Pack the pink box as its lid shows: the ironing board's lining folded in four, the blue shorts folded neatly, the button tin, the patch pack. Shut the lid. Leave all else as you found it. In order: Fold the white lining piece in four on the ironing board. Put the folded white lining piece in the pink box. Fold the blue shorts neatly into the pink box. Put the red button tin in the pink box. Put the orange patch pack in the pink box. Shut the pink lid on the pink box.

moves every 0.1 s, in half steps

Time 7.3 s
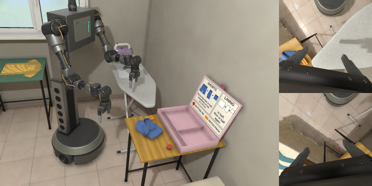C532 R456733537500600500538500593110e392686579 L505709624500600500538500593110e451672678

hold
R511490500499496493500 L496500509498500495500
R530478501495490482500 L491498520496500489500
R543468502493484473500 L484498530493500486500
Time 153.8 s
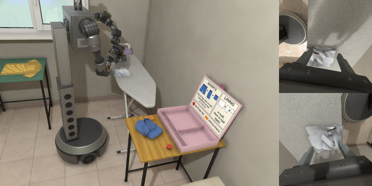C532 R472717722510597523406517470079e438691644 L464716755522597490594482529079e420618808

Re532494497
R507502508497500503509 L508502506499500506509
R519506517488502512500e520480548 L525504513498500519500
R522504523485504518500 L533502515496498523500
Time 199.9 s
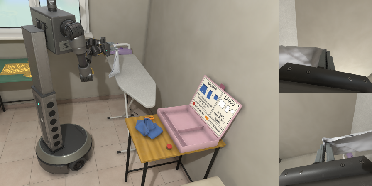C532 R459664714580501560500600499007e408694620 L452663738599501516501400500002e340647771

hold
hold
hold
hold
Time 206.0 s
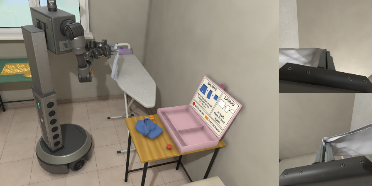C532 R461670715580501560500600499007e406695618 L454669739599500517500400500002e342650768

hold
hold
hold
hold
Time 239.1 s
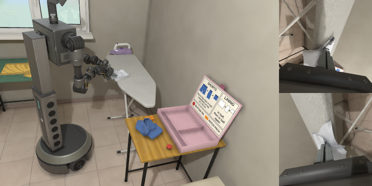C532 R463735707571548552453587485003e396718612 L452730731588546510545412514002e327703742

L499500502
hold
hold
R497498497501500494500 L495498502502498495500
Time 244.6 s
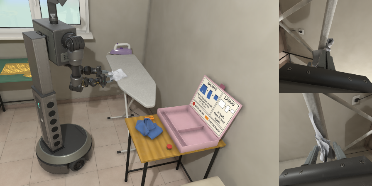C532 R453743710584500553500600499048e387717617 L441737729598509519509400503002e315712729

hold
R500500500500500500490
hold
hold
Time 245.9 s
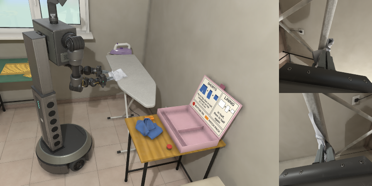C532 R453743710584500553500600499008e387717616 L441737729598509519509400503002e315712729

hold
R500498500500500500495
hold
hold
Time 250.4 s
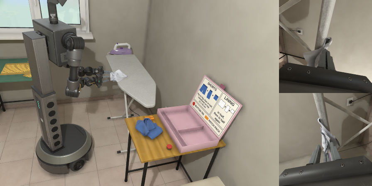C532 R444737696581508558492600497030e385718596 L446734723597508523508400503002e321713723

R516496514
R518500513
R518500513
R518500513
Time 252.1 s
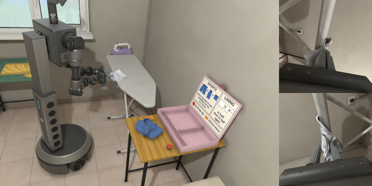C532 R452737702581508558492600497025e390718602 L446734722597508523508400503002e321713723

R502502501
hold
hold
hold
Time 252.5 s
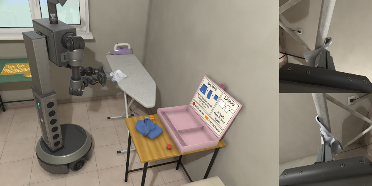C532 R453738702581508558492600497002e391718602 L446734723597508523508400503002e321713723

L500500500500500500514
R501498498 L498500499
R501494498 L496502500500500500531
R501492498
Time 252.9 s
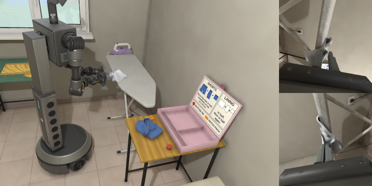C532 R453737702581509558492600497002e391718602 L446734723597509523508400503025e320713723

R502492496 L493502501500500500526
R505486494499500502500 L477506496500502500500
R506478492498500504500 L465510491500504500511
R507474490500500504500 L457512487500504500500
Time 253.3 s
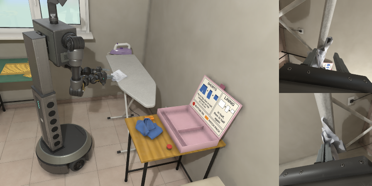C532 R454733701581510558490599496002e391718600 L441736721597509521508400503055e316713724

R508472488500500504500 L458512485501504498500
R513466482498500505500 L476514480502502496500
R519460473498498505500 L494518471502502495504
R523458469499496506500 L502520466501500492500
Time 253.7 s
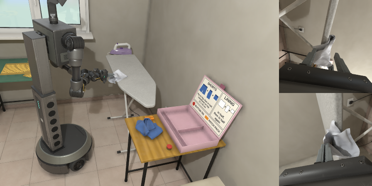C532 R457726696580514558486599495002e393718596 L436739717598506520505400501059e312715722

R522456466499496508500 L505520465501500492500
R519456467499498508500 L503520464501500492500
R518460471499498506500e528494473 L501516470503500493500
R512474483e524496482 L500510480
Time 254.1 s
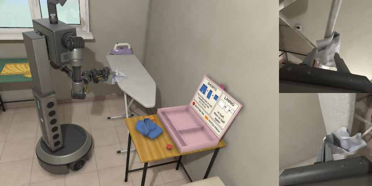C532 R461717690578519560481598494002e398717589 L437743710598500520500400500059e314716714

Re509498495
R500500500499500502500
L499500502
hold
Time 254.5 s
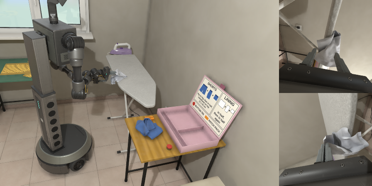C532 R461717690577520560480598493002e400717588 L437743709598500520500400500059e315716713

hold
hold
R503500499
hold
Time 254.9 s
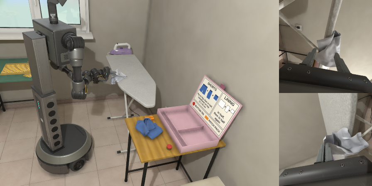C532 R461717689578520560480598493002e400717588 L437743709598500520500400500059e315716713

R500500500
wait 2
R498474504501500498500 L488498501500502500500
R498446510502500495500 L479494503500504500500
R497432512502500495500 L473492505500506500500
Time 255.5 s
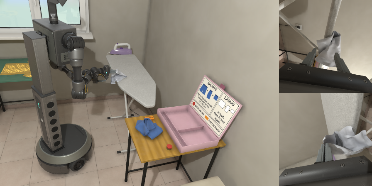C532 R461712690578518560482598494002e399717590 L435743710598500519500400500059e312716715

R494432513501500494500 L473492505500508500500
R497432512503500493500 L474492504500508500500
R497434512503500493500 L475492502500506500500
R494436513503500493500 L481492502500504500500
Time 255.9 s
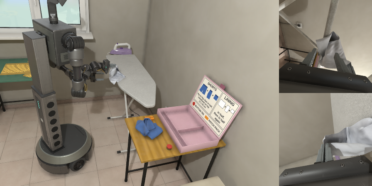C532 R460697693578514561486599495002e396718597 L429741711599500514500400500059e306715720

R493440515502502495500 L490492502
R493440516501502494500 L495490502500502500500
R493440516501500492500 L496490500500504500500
R491440516503500493500 L493490501
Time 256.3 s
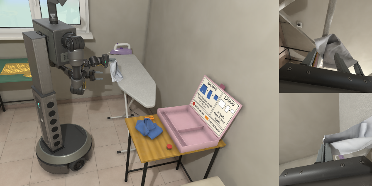C532 R459685696579509560491600496002e392718608 L427739711599500512500400500059e304715723

R492442514503500493500 L493492501
R492442514503500493500e486494555 L493492501500502500500
R493444515503500493500e489494554 L494492499
R495464511e491494535 L497494501
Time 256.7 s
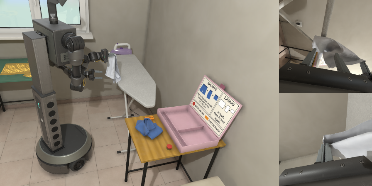C532 R457672699579504561496600499002e388717620 L426737711599500510500400500059e302714725

hold
hold
hold
hold
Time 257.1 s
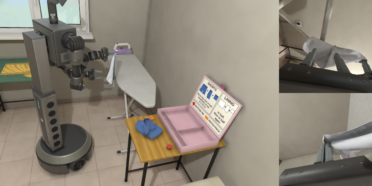C532 R457671700580503561497600499002e387717621 L426737711599500510500400500059e302714725

hold
L499500502
hold
hold
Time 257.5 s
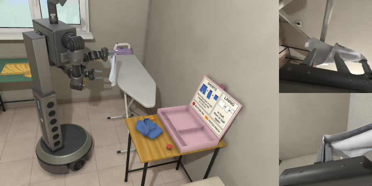C532 R457671700580503561497600499002e387717621 L426737712599500510500400500059e302714725

hold
hold
hold
hold
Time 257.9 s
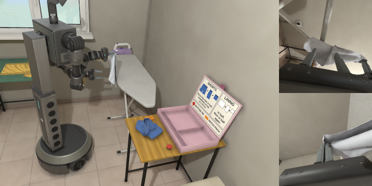C532 R457671700580503561497600499002e387717621 L426737712599500510500400500059e302714725

hold
hold
hold
hold
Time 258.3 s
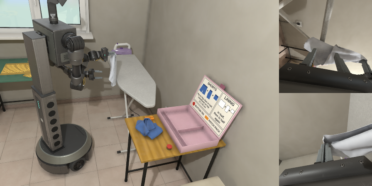C532 R457671700580503561497600499002e387717621 L426737711599500510500400500059e302714725

hold
hold
hold
hold
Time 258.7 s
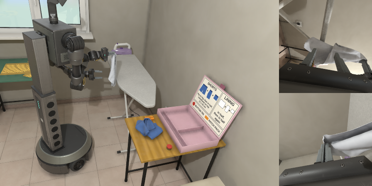C532 R457671700580503561497600499002e387717621 L426737711599500510500400500059e302714725

hold
hold
hold
hold
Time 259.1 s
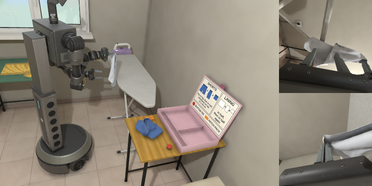C532 R457671700580503561497600499002e387717621 L426737711599500510500400500059e302714725

hold
hold
hold
hold
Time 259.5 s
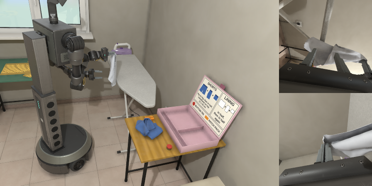C532 R457671700580503561497600499002e387717621 L426737711599500510500400500059e302714725

hold
hold
hold
hold
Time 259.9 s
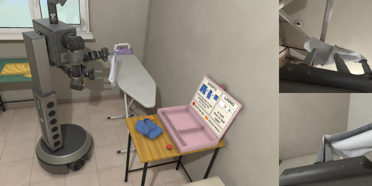C532 R457671700580503561497600499002e387717621 L426737711599500510500400500059e302714725

hold
hold
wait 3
R500494500e499494502 L498494499
R500480500e499482502 L498482499e502480505
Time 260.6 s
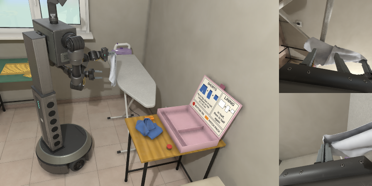C532 R457670700580503561497600499002e387716622 L426737711599500510500400500059e302714725

R500464500e501466503 L500466500e502464505
R500452500e497456507 L500452500e500456504
R500446500e494454513 L500446500500502500500e498454504
R499450497e497456507 L500452500e498456504
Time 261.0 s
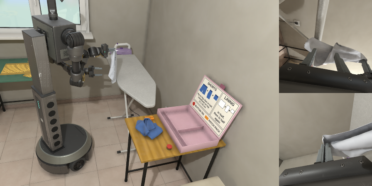C532 R457661700580503561497600499002e387708624 L426727711600500510500400500059e302705726

R498456499e499458502 L500456500e500458500
R500460500e501460498 L500460500e501460498
R500460500e503460499 L500460500e501460498
R500464500e505460494 L500464500e503460497
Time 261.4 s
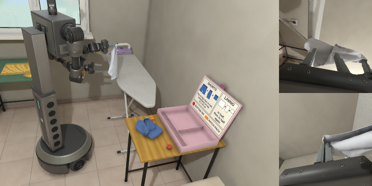C532 R457652700580503561497600499002e387699624 L426718712600500509500400500059e302696727

R500476500e507466484 L500476500e504464495
Re507482485 Le504480495
hold
hold
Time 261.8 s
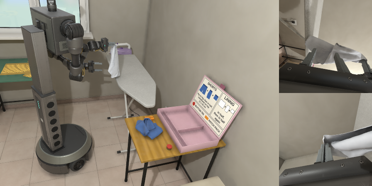C532 R457649700580503561497600499002e388695621 L426715711600500509500400500059e302692726

hold
hold
hold
R499500502500494500500 L493496506512502499500
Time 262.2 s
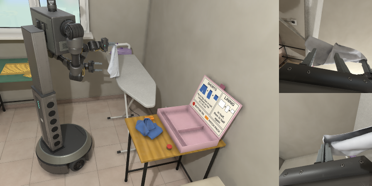C532 R457649700580503561497600499002e388695622 L426715712600500509500400500059e302692726

R498500505501488498500 L487494514524504500500
R497502507501486498500 L486494520530506501500
R496502509501486498500 L486494522530506501497
R496500509501486498500 L485496519530508501500
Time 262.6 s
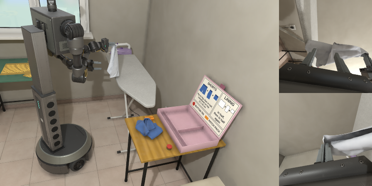C532 R456649701574502567498600499002e395696616 L423714715600499506500402480057e300690732

R496500509501486498500 L485496519530508501497
R497502507500486500500 L485494519529506498500
R497502507500486500500 L485494518529506500500
R495502506501486498500 L485494518530506501500
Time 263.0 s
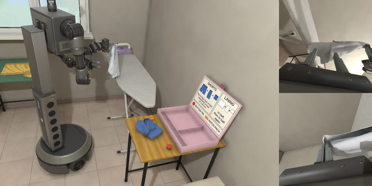C532 R455650703567502574498600499002e405696610 L419713719600498500498409459054e298686739

R495502506501486498500 L486496520530506501497
R495502506501486498500 L485496519530508501500
R497500507501486498500 L485496519530508501500
R496502509501486498500 L485496519530506501500
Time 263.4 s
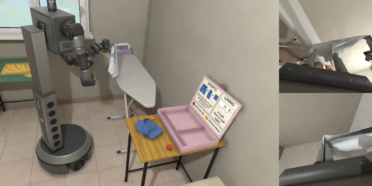C532 R454650705559500581500600500002e417694602 L416712724600499495496420439051e296682747

R495502506501486498500 L485496518529506500500
R496502505500484500500 L490494517529508498500
R496502505500482500500 L493494516529510498497
R496502505500482500500 L493496515529510498500
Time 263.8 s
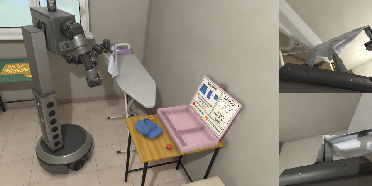C532 R453651706550500587500600500002e430689595 L414711727599500489491435424051e294678753

R496504505500482500500 L493494516530510496500
R496502505500482500500 L493494516530510496500
R495502502500482500500 L493494515531510499500
R494502504500484500500 L493494515531510499500
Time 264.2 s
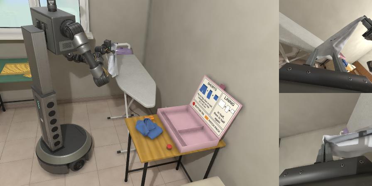C532 R452651707538500592500600500002e445681588 L413710731598501482484455412048e294673758

R496504505500484500500 L493494515529510498500
R494504504500482500500 L493496516529510498497e506474529
R495502502500482500500 L493496516529510498500e506472529
R495502502500482500500 L493494515530510496500
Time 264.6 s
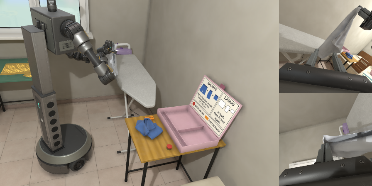C532 R451652708527500596500600500002e455672583 L411709734597504475477475406045e295667765

R495504502500482500500 L493494515530510496500
R495502502501482498500 L493496516529510498500
R495502502500484500500 L493496515529508498500
R497502501498490499500 L496498509518506499500
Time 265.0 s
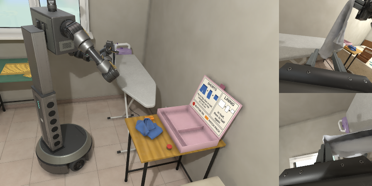C532 R450653708515500599500600500002e462665580 L410708737595508470470497405045e295662769

L498498504
L500500500500500500500
hold
hold
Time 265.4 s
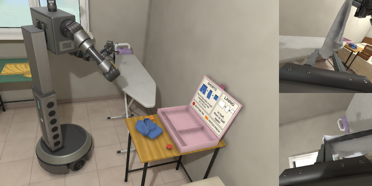C532 R450653708513500599500600499002e463663580 L410708738595508470470500405045e295662770

hold
hold
hold
hold
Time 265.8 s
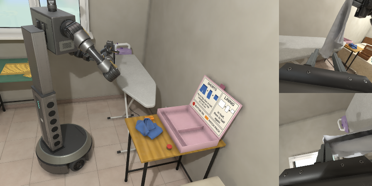C532 R450653708513500599500600499002e463663580 L410708738595508470470500405045e295662770

hold
hold
hold
hold
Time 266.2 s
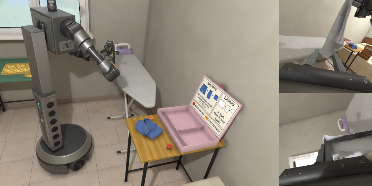C532 R450653708513500599500600499002e463663580 L410708738595508470470500405045e295662770

hold
hold
hold
hold
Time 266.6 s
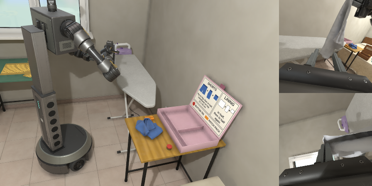C532 R450653708513500599500600499002e463663580 L410708738595508470470500405045e295662770

hold
hold
hold
hold
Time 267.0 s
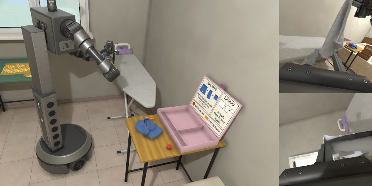C532 R450653708513500599500600499002e463663580 L410708738595508470470500405045e295662770

hold
hold
hold
hold
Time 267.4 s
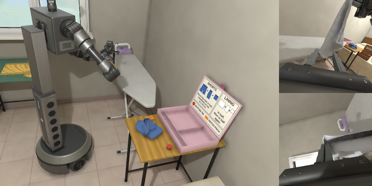C532 R450653708513500599500600499002e463663580 L410708738595508470470500405045e295662770

hold
hold
hold
hold
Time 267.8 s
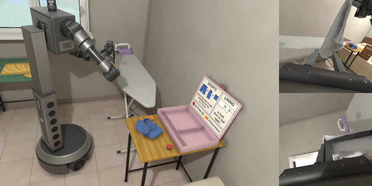C532 R450653708513500599500600499002e463663580 L410708738595508470470500405045e295662770

hold
hold
hold
hold
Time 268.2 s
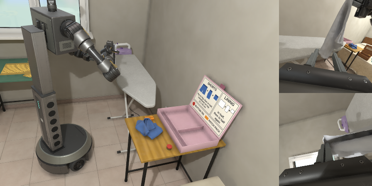C532 R450653708513500599500600499002e463663580 L410708738595508470470500405045e295662770

hold
hold
hold
hold
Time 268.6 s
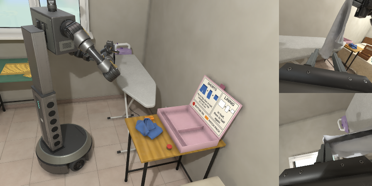C532 R450653708513500599500600499002e463663580 L410708738595508470470500405045e295662770

hold
hold
hold
hold
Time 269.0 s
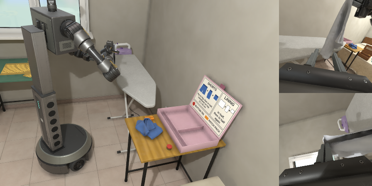C532 R450653708513500599500600499002e463663580 L410708738595508470470500405045e295662770

hold
hold
hold
hold
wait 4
